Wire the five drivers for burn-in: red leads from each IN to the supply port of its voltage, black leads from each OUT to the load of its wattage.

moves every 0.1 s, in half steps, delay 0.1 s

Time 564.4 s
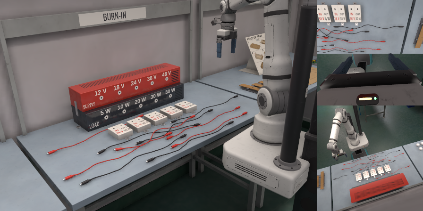C522 R583591632500600499572500570110e604510544

hold
R497498497
R494498492
R479492476
R457484455503500500500
R436478431506500500500
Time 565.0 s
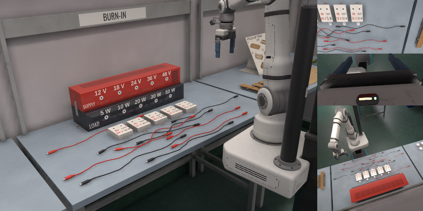C522 R579590628500600500572500570110e604510542

R421472414509502502500
R416470408510504504500
R413470405512508505500
R413470405512508508500
R413470405509508511500
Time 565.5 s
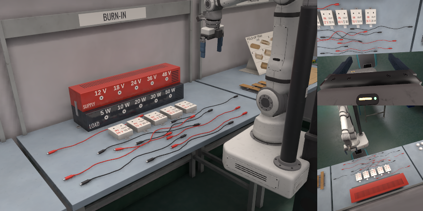C522 R557582604499599510575494566110e609508525

R412470404508506512500
R410468405507504514500
R415470409505500515500
R421472417504498514500
R436478433501496511500
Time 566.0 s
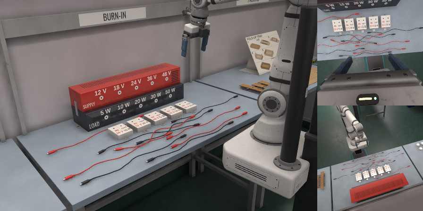C522 R534574579489598519578497563110e619509519

R456486456
R476492476
R488496489
R494500495
hold
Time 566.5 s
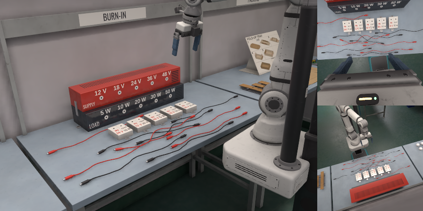C522 R525571570485597519577500564110e619509521

R498500499
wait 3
B500500503
B501500510
B502500522
R500500500500498500500 B502500537
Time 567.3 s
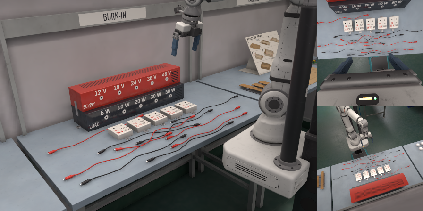C522 R524571570485597518576500565110e618509521

B503500551
R500500497 B505501563
B506500574
B505500585
B506501596
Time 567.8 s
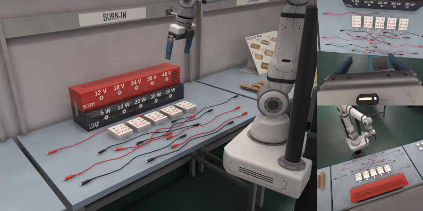C522 R516571556482597516565500576110e616509522

R502498499 B508502605
R493502497 B507502610
B504499611
R513494502 B506502613
B508505608
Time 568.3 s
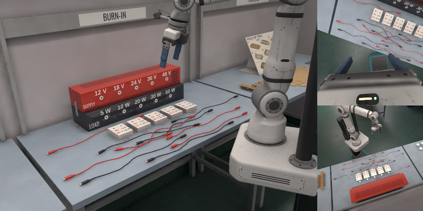C522 R507571528478597510541500591110e612509524

B505501601
B504500600
B507505591
B505503582
B501499572
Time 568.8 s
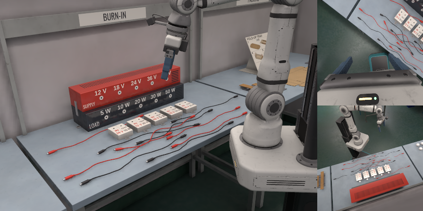C522 R503572494477597504513499599110e607509522

R511492513 B502503562
B502504553
R494504496 B500502541
B501503531
hold
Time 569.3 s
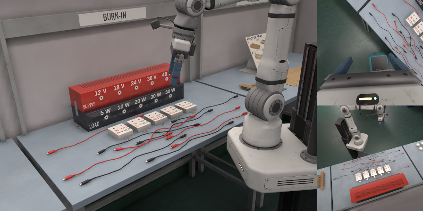C522 R509571481476597499498500600110e605509522

R492506494
R502498508
hold
hold
hold
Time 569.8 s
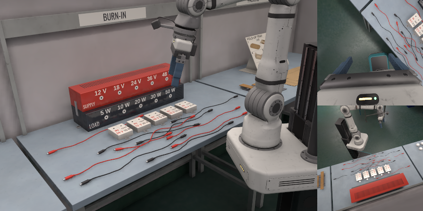C522 R508571479476597499496500600110e605509522

R500500500
hold
hold
hold
B500500500 E496500
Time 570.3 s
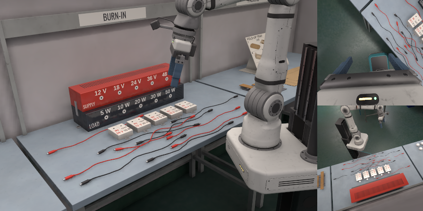C522 R508571479476597499496500600110e604509522

E478502
E447505
E413508
E385510
E371511
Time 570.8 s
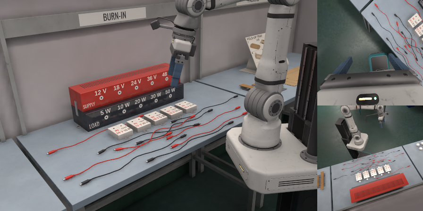C522 R508571479476597499496500600110e604509522

E373510
E391509
E422506
hold
hold
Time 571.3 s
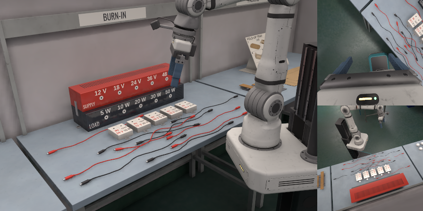C522 R508571479476597499496500600110e604509522

hold
hold
hold
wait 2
R497504509500500500460
R495510520503500500460
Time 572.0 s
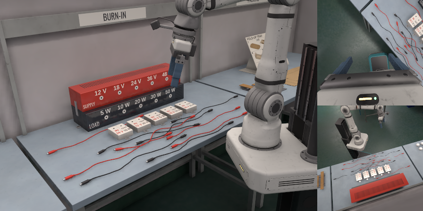C522 R508571479476597499496500600110e604509522

R486524547508502497460
R476538576515502495460
R470550597520498494460
R469554607524496492460
R467556612525492491460
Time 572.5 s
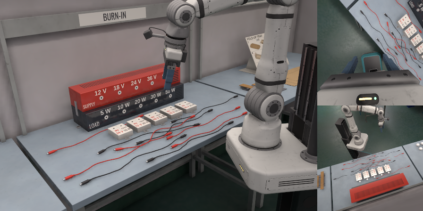C522 R502581497480597510495488599072e602509520

R466558613525488488463
R466556613526484486500
R467556612526480483500
R467556612526476481500
R466556613525474479500
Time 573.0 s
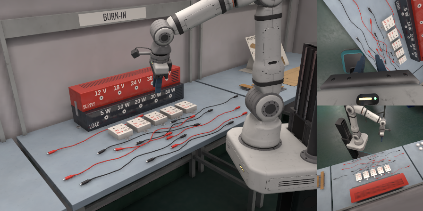C522 R494596528491595530478468592030e588509517

R466556613522470477500
R467556612520468475500
R469556613519468474500
R466556613519468474500
R466558613516466474500
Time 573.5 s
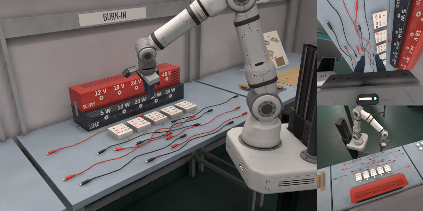C522 R485612559502589546445463575030e567513520

R465556612515464473500
R467556612513466474500
R467556612512468475500
R465556612510468477500
R465556612510468477500
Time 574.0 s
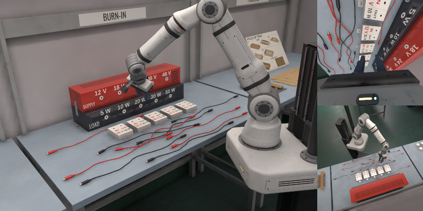C522 R477627589507582556417473550030e546523532

R467560609508470477500
R470566606506472479500
R474578596506474479500
R479588581505476477500
R485582554504480481500
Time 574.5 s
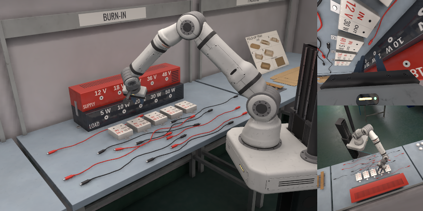C522 R469646617509578562404491525030e529539547

R495566528501484487500
R500540511498492493500
R499518504
R499508501
hold
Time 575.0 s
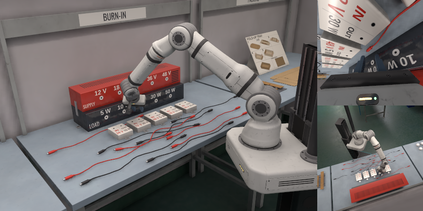C522 R468659623511577563401500517030e522550554

hold
R500500500
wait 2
R503514514
R510530528
R510536536
R508532535
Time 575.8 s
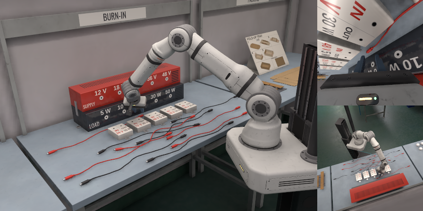C522 R469663626511577563401500517030e521553557

R505528524
R503524514
R502518504
R500510500
R500504500
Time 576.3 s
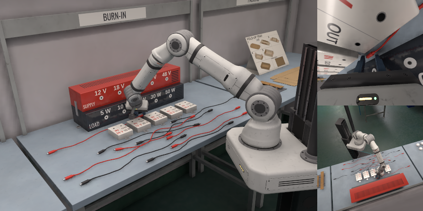C522 R470670632511577563401500517030e520559561

hold
R500500500500502500483
hold
hold
hold
